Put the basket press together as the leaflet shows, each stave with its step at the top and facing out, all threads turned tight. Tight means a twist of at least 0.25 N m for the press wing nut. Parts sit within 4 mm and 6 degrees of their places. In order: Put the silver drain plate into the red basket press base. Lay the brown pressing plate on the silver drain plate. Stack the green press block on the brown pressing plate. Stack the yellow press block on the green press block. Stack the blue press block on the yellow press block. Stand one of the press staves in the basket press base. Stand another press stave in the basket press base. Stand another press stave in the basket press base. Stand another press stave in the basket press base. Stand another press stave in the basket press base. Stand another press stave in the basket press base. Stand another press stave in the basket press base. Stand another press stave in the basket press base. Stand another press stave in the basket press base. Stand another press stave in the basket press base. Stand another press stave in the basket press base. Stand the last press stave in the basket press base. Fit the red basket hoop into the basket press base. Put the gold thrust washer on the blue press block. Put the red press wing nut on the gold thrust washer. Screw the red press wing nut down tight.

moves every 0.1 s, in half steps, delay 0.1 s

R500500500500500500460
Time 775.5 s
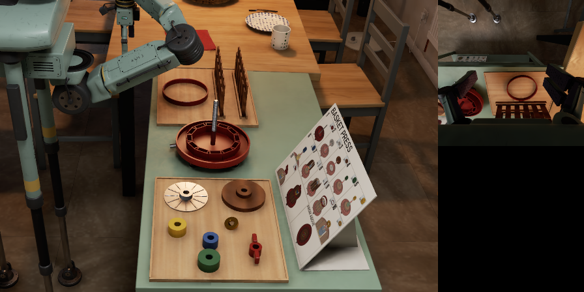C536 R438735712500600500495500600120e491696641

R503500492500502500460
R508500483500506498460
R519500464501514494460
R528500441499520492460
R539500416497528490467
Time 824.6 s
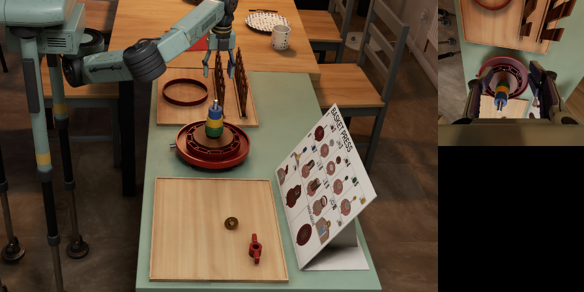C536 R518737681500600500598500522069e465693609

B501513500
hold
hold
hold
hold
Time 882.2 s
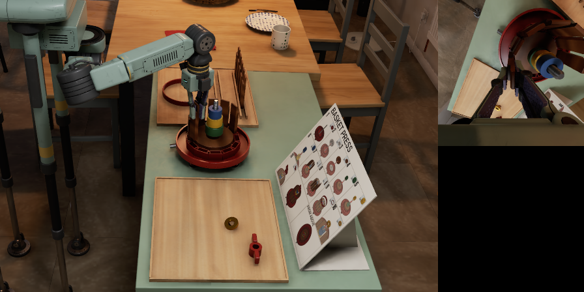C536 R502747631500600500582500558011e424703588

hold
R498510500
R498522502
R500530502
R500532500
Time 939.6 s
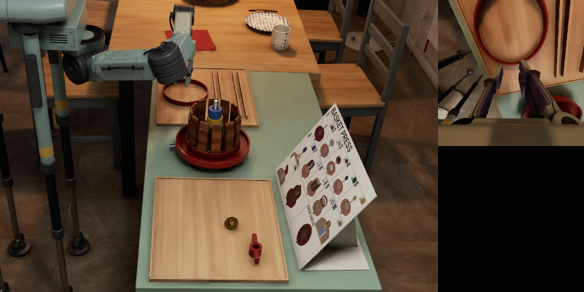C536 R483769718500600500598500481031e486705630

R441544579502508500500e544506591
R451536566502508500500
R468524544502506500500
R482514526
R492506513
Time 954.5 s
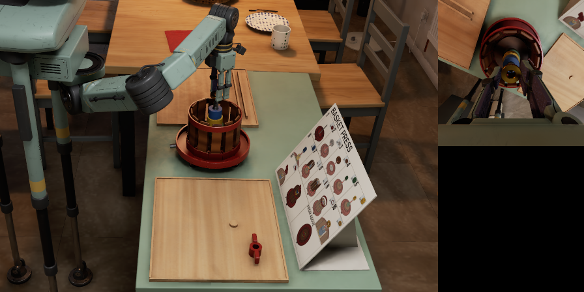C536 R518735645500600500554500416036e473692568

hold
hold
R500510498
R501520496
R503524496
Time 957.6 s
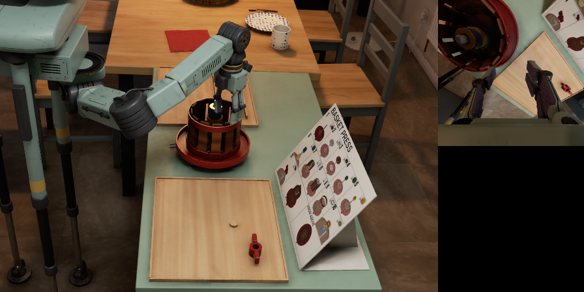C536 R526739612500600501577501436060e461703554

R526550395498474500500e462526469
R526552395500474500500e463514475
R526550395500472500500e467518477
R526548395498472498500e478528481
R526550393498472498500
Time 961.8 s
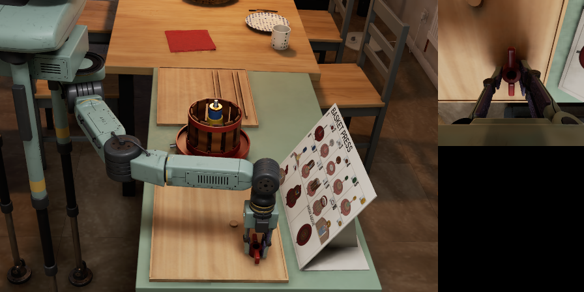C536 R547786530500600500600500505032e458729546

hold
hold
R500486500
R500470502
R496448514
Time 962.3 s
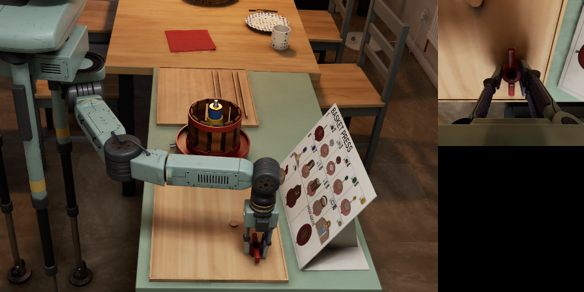C536 R547783530500600500600500505032e458728546

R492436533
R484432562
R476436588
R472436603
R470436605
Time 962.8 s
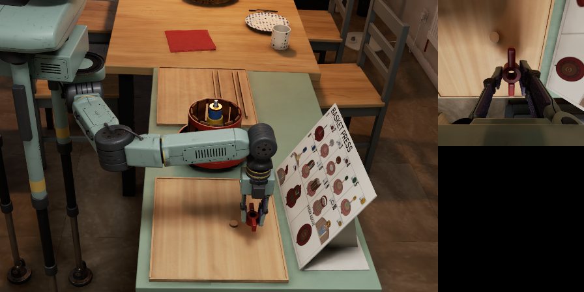C536 R542766548501600499600499505032e453719545

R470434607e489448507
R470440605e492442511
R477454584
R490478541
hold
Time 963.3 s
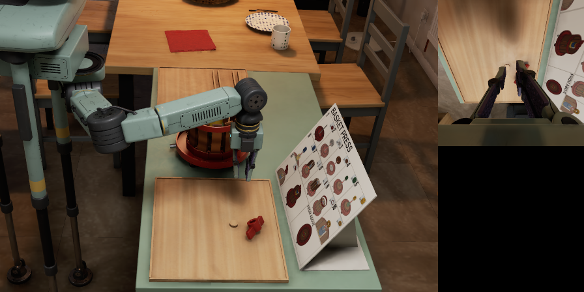C536 R536752571501600499600499505019e450708546

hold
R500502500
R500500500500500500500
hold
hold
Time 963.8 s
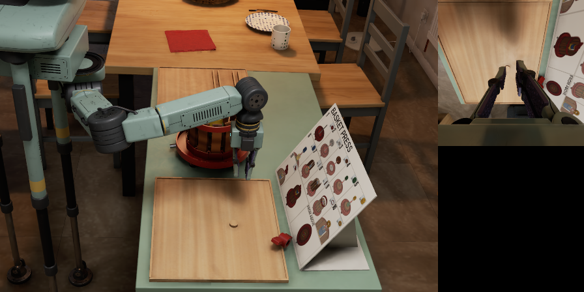C536 R536753570500600500600500505019e451708546

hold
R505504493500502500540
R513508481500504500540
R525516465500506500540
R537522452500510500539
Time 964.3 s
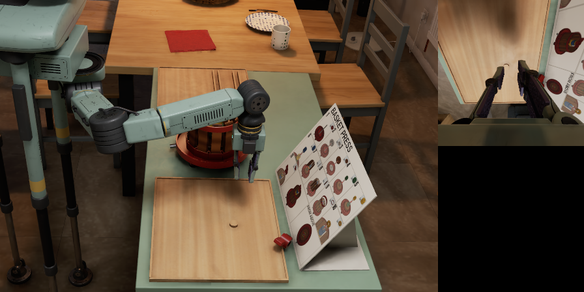C536 R539754566500600500600500502035e452710547

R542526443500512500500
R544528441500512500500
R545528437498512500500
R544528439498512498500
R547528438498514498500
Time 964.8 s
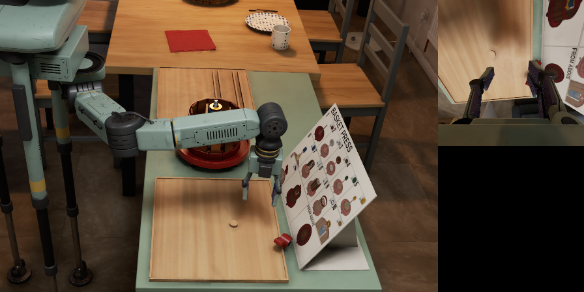C536 R551762550499600500600501490066e462714550

R546528440498512498500
R544528441498512500500
R539524449498510500500
R530518460498508498500
R520510474498506498500
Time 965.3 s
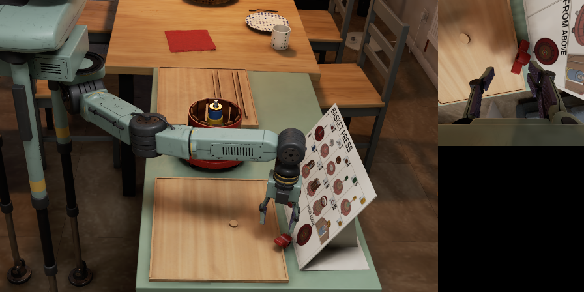C536 R562769536499600501598501480066e475719559

R510504489
hold
hold
hold
hold
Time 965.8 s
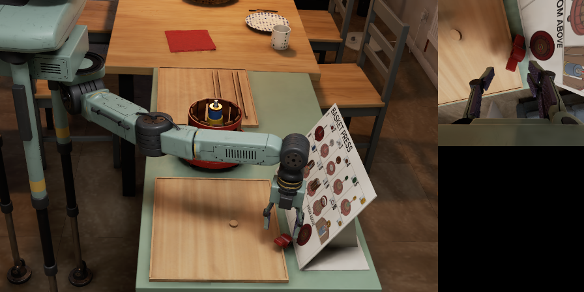C536 R563769534500600500598500479066e477719560

hold
R498500498
hold
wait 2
R496502497497496494464
R492502497494492485500
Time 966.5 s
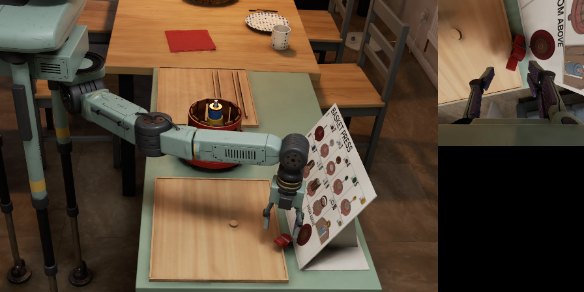C536 R562770534502600499598498480064e475719558

R485502494491488475500
R482504496490482468500
R480506495490480466500
R480506495493480465500
R480506495493480463500
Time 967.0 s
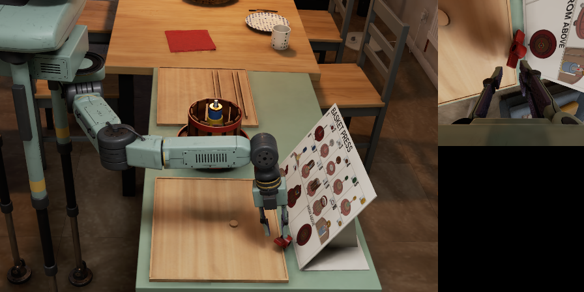C536 R558771533530595492595469497030e449722543

R482506496493480465500
R484508496495478465500
R484510496497478465500
R484510496499478464500
R486510498499476464500
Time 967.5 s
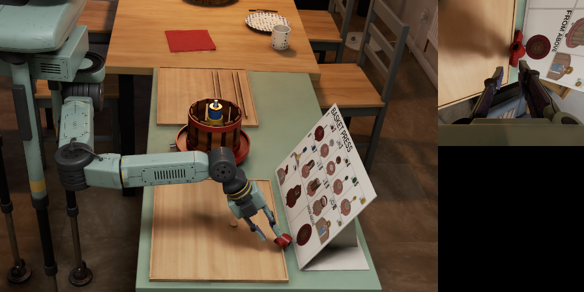C536 R553773532562579497578440517030e426735537

R488512498499476464500
R490514497501476464500
R490514497503476464500
R492512497503478466500
R492512497502482472500
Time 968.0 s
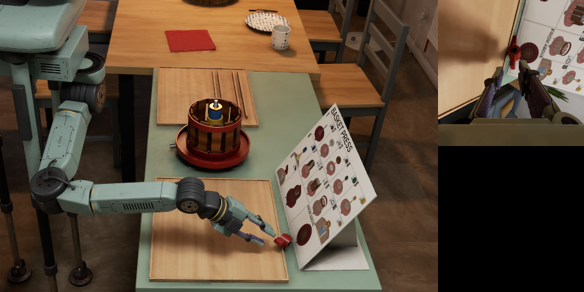C536 R550776531583554513548418531030e412758540

R494508499501486480500
R498504500502492488500
R500502500
hold
hold
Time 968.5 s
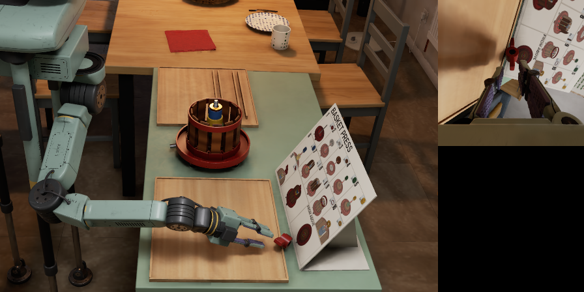C536 R550777531587545519537413533030e410766543

R508502503
R517506506
R525510507
R527512506
R526512505
R523512507
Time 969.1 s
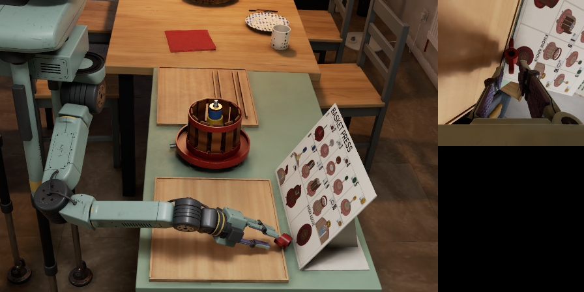C536 R555779532587545519538413533030e416766542

R522510505
R518508504500500500470
R510506501
R506502501
hold
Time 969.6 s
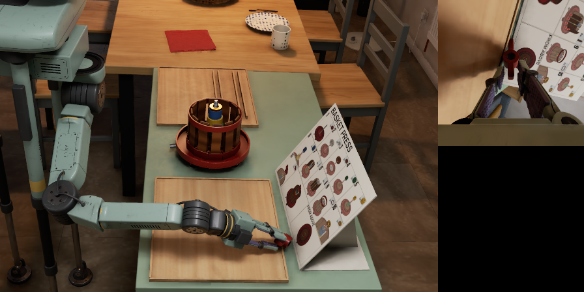C536 R560781533587545519538413533019e419766542

R500500500
hold
hold
R498488500
R496476499
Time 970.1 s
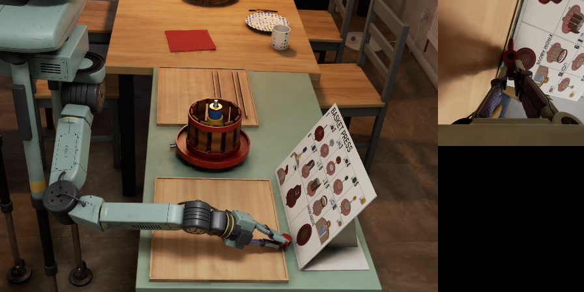C536 R560781533587545519538413533012e419766542

R492464499502502502500
R490464499505506507500
R486472496510516515500
R483484494515526526500
R481492491520530531500
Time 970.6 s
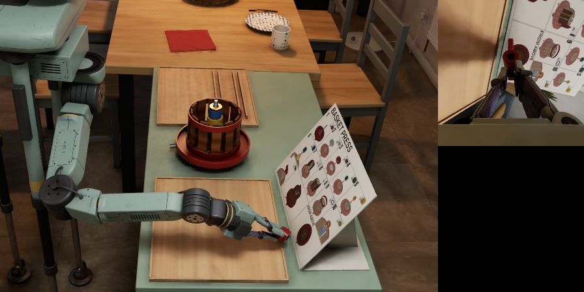C536 R557774533584552514548416525012e418754539

R481494493524530531500
R481496493524528529500
R481494493526528530500
R480494495529526528500
R482496496529524526500
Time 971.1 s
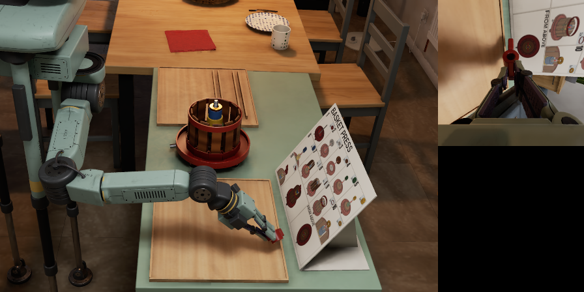C536 R552773531568573508573432491012e422739537

R483496494531524524500
R483498494532522520500
R480500495534520519500
R482504496534518517500
R482506496534516515500
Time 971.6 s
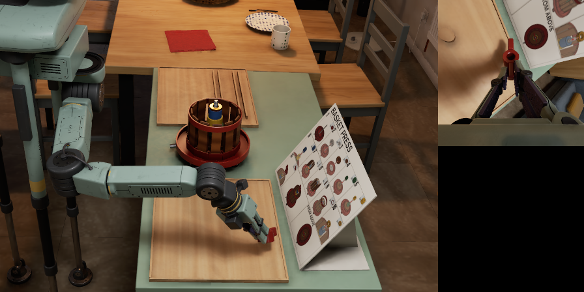C536 R547773529554582519580457457012e427736537

R482510496533516512500
R482512496535516511500
R482512496535512507500
R482512496536512505500
R482512496536512503500
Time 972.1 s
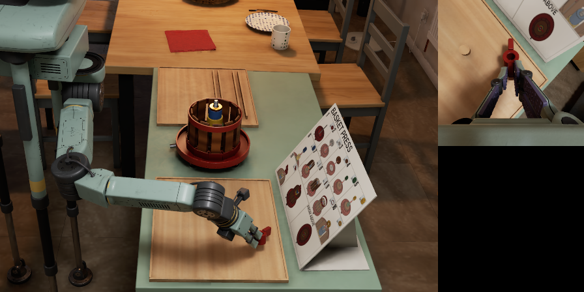C536 R542776528550578539576483437012e428741537

R482512496532510500500
R485512494531508498500
R490514497521504497500
R496516499508502497500
R498510502
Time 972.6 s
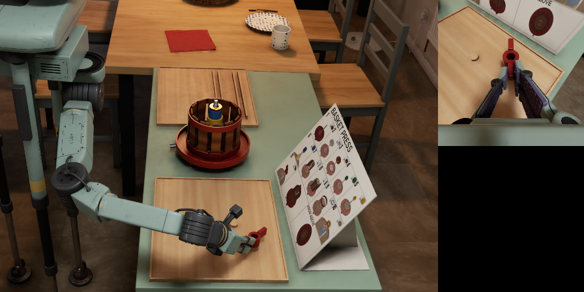C536 R539780527553566553571500429012e427749538

hold
R500500500
hold
hold
R500504500
R500510500502500500500
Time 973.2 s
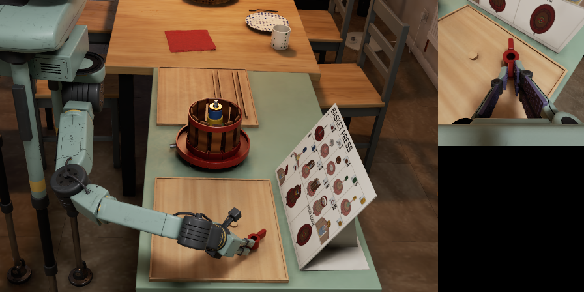C536 R538781527554566553571499429012e427750538

R500512500
R500512500
R500508500
R500504500500500500528
hold
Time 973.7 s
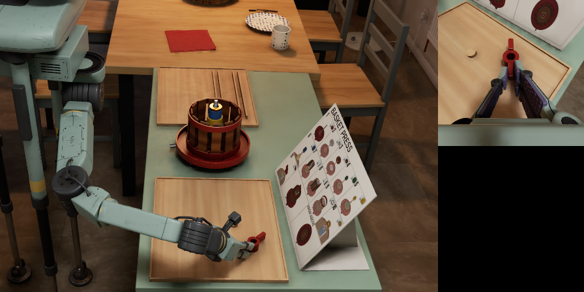C536 R539784527553565554571500429012e427751538

hold
hold
hold
hold
R500500500498500500520
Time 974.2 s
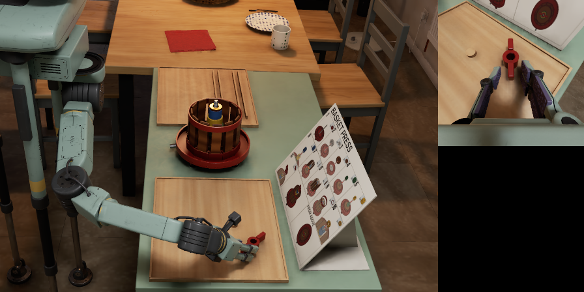C536 R539784527553566554571500429040e427751538

R502498502493500505500
R503492504489500511500
R509484509479500519500
R513482512472500529500
R514480514467500534500
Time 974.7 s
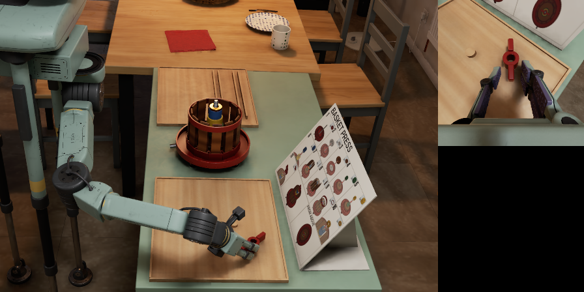C536 R540782529546577545571500429041e431741538

R514484514465500536500
R514488514465498534500
R514490514465498534500
R514492514465500534500
R512492514467500532500
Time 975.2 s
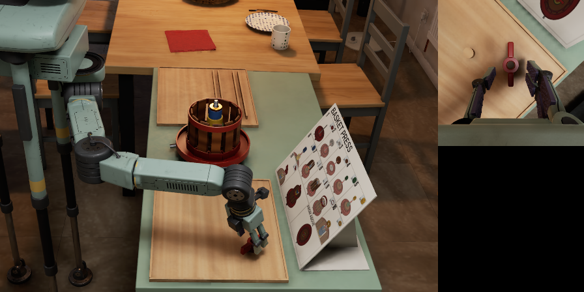C536 R544779532516597517571500430060e447722542

R509494509474500525500
R505496507484500516500
R502498502
R502498502498500502500
R500500500
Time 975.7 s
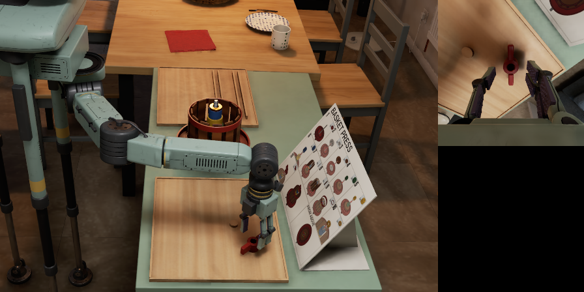C536 R546777534500600500571500430060e456717546

hold
hold
hold
R500508500
R500518502500498500500
R502526502
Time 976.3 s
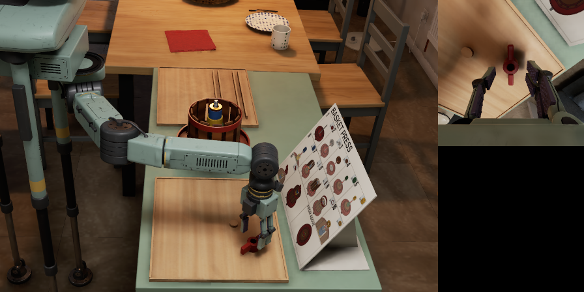C536 R546779534500600500571500430060e456718546

R502530500500498500500
R500528500
R500520500500500500460
R500512500500500500460
R500506500500500500460
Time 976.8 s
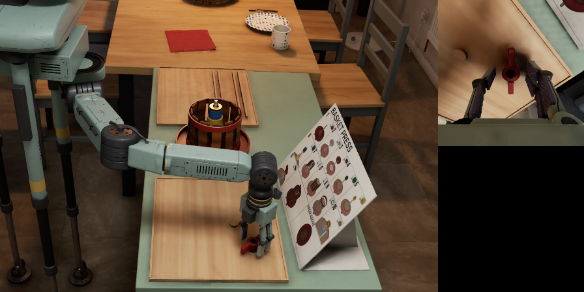C536 R546785535500600500572500431056e456721546

hold
hold
hold
hold
R500488500
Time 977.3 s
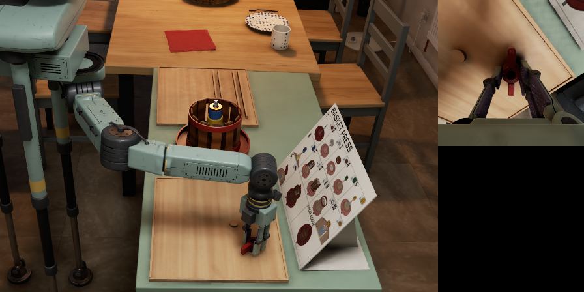C536 R546786535500600500572500431032e456721546

R500472502
R496450512
R492436527
R484432556
R477436584
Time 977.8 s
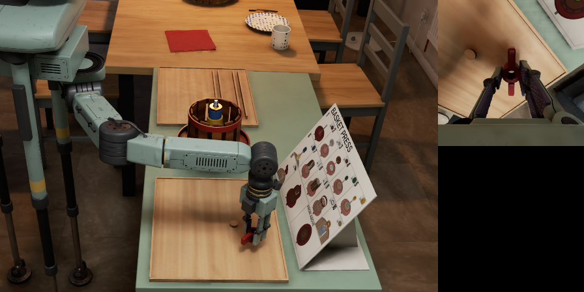C536 R545775539500600500572500431032e453714546

R473436597
R473436599
R474434605
R472436603
R472436603
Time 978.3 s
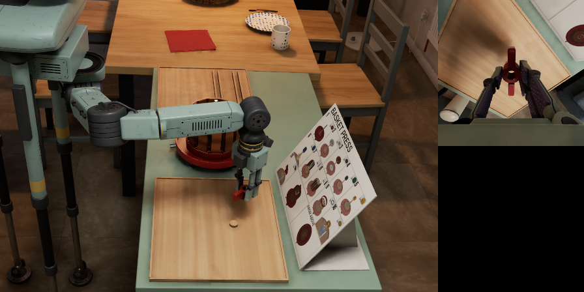C536 R537758566500600499572499431032e449702548

R472436605e506476513
R472436603e515490510
R472438605e518480517
R472446607e519470525
R471452613e533490523
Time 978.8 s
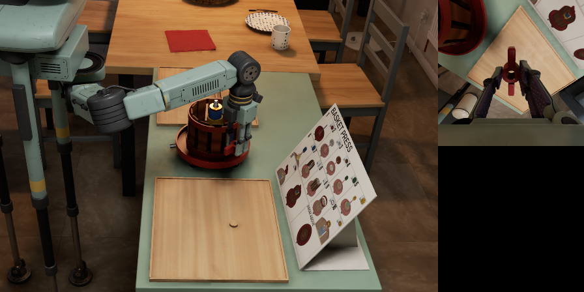C536 R530741594500600499572499431032e452694553

R471462613e541496524
R468472617
R468482617e550494533
R468490617e556504534
R472498605e549496539
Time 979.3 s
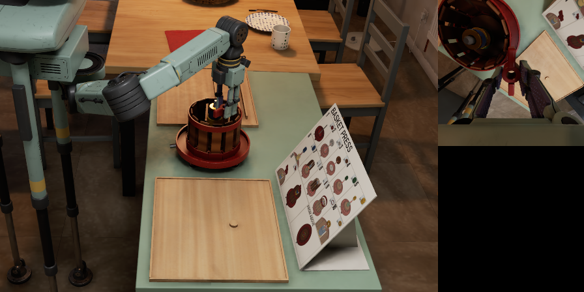C536 R521733626500600499572499431032e464693561

R476498590e548500537
R484498560e541516524
R491500537e530516516
R498500518
R499498506
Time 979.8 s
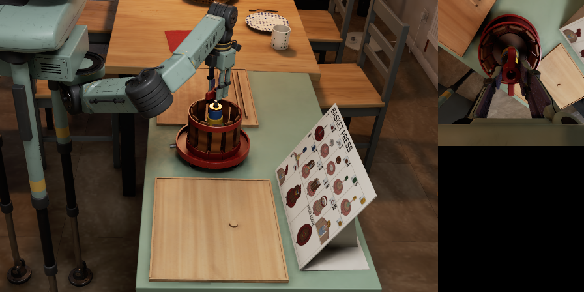C536 R516733644500600500572500431032e474694568

hold
hold
R500506498
R500512498
R500514500
